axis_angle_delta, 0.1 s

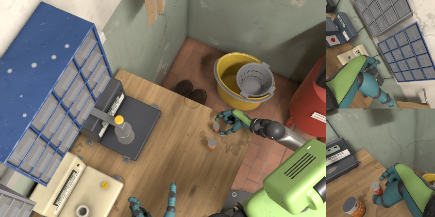R 432 -9 904, 12 81 -58, 99 -14 1, 29, tips 15 17 124, 15 77 126, 6 44 74, -10 41 66, -21 39 59. L 203 356 1453, 97 -21 -10, -16 -90 40, 96, tips 15 12 123, 21 -106 124, 4 -106 125, -13 -107 122, -28 -104 102. Camera 45 361 2440, 34 -12 -93, -41 -91 -4

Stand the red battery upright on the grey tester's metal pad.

right position: 0.1 1.0 -0.7; rotation: 0.36 -0.22 -0.91 0.1; gripper: 2.5; thumb: 0.0 0.3 0.0; index: 0.0 -0.3 0.0; middle: 0.0 0.0 0.0; ring: 0.0 0.0 0.0; little: 0.0 0.0 0.0
left position: 0.0 0.0 0.0
